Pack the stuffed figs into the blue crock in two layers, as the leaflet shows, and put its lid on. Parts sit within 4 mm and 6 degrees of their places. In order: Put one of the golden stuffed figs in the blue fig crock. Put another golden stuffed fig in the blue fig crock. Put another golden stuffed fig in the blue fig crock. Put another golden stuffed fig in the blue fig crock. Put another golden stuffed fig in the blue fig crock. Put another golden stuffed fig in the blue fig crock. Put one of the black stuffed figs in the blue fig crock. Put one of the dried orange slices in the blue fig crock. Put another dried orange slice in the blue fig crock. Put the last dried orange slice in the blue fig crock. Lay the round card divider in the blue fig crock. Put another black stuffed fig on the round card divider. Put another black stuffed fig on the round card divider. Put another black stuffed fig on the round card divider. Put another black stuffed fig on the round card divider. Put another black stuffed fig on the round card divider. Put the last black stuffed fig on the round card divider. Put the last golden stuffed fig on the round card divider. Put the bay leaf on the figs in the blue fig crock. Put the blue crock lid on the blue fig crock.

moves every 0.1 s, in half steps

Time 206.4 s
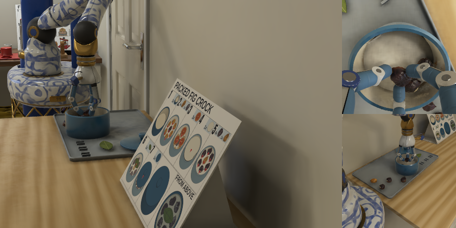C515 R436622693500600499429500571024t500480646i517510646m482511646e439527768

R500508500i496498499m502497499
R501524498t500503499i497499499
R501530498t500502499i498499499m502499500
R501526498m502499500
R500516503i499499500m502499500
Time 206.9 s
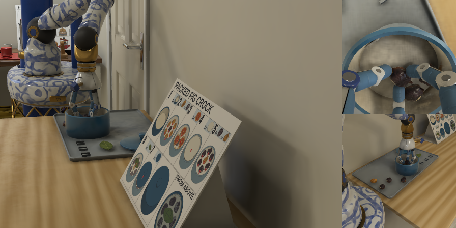C515 R436627693500600500429500570025t500480646i517510646m481511647e440530766

R500506500
R500500500t500501500
Rm501499499
hold
Rt500501500i499499500
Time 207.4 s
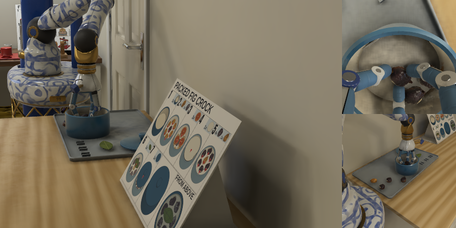C515 R436628693500600499429500570026t500479646i518510647m481511647e440530766

Ri500501500m500500501
Rt500499500i501501500m499501501
Rt500498499i502501499m499501500
Ri502501500m498501500
Rt500499500
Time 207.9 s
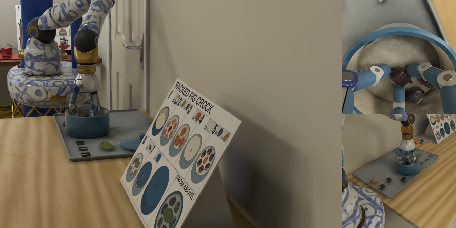C515 R436628693500600499429500570030t500477646i519512647m479512647e440530766

Rt500499500i502501500
Rm500500499
hold
Rt500499501
R500492500
R500476500
R500470500500486500500
R500476500500464500500
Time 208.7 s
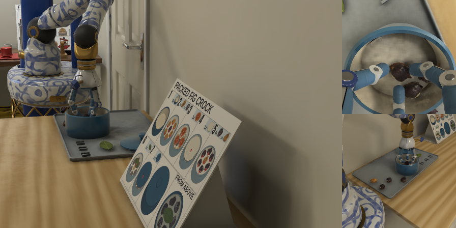C515 R436624693500600499426501568032t500476647i521512647m479512646e439528767

R500486500502446501500
R500492500502434501500e486486495
R500496500501430498500e486486495
R498496499501430498500
R500496500500428500500
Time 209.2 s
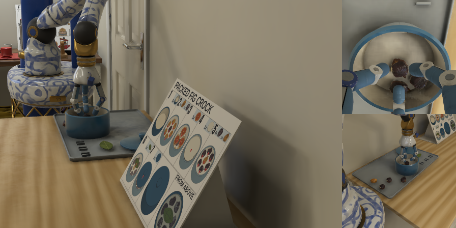C515 R436622693500600500401500516032t500476647i521512647m479512646e435523766

R500496500500428500500
R499496502500428500500
R500496500500430500500
R500496500500430500500
R500496500500428500500
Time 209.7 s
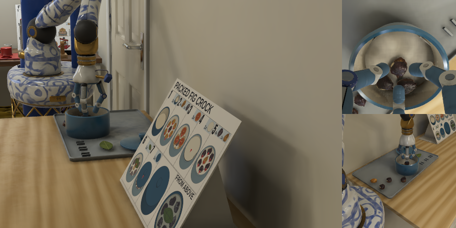C515 R436621693500600500409500458032t500476647i521512647m479512646e430519764

R500496500501432498500e485490494
R500496500501440498500
R500498500500458500500
R500498500500480500500
hold
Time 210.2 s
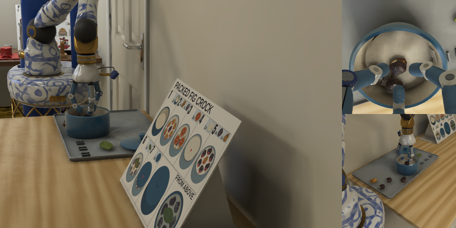C515 R436620693500600500442500418032t500476647i521512647m479512646e427517762

hold
hold
Rt500503500i499500501m501500501
Rt500517500i499501504m503498502
Rt500537496i500503508m502499508
Rt500548486i492499507m501499509
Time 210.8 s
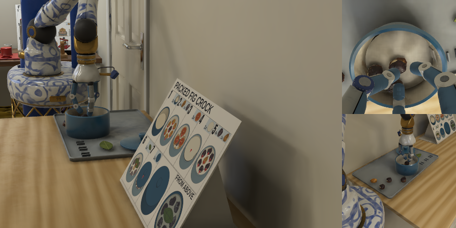C515 R436620693500600500443500418019t500502647i522515653m479512652e427517762

Rt500541482i491498504m505497505
Rt500522487i492497501m505496501
Ri495498500m504497500
Rt500503497m502498500
hold
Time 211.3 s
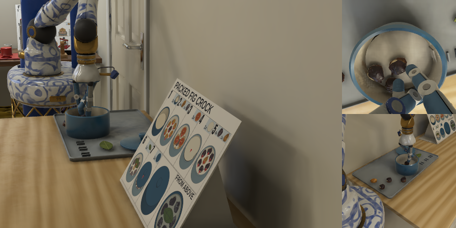C515 R436620693500600500442500418030t500533630i513512656m484508656e427517762

R497508498t500501499
R488524493
R489530494
R499522504
R510510513500498500500
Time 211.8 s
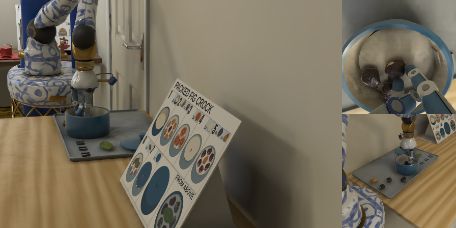C515 R435626693500600500443500418030t500534630i513512656m484508656e427519760

R518502516500492500500
R520500517500490500500
R520500520500492500500
R519500519
R516500515
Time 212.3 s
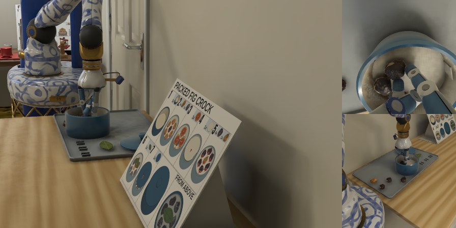C515 R440626697500600500448500415030t500534630i513512656m484508656e428518763

R510500510
R504500505
hold
hold
R503498502500502500500
R506498505500504500500
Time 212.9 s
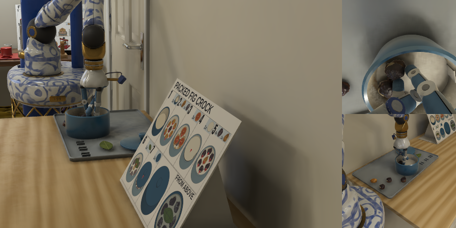C515 R441626699500600500447500415030t500534630i513512656m484508656e429517764

R507500508500504500500
R505500506500504500500
hold
R500496500
R493478490
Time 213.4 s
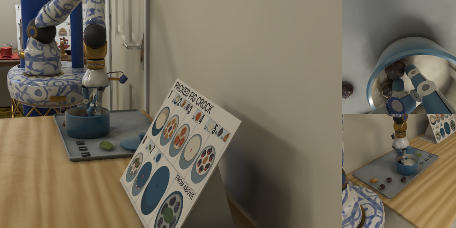C515 R442625700500600500445500417030t500534630i513512656m484508656e430517766

R483458480
R470452470
R464460468
R475478479
R492492491
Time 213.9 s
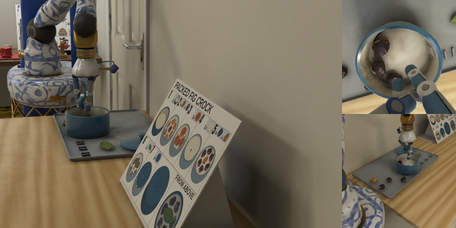C515 R436616693500600500445500417030t500534630i513512656m484508656e425514764

hold
hold
Rt500499501i501500500
Rt500485511i509505501m492505501
Rt500454524i529514501m473516501
Rt500425524i546523496m456527496
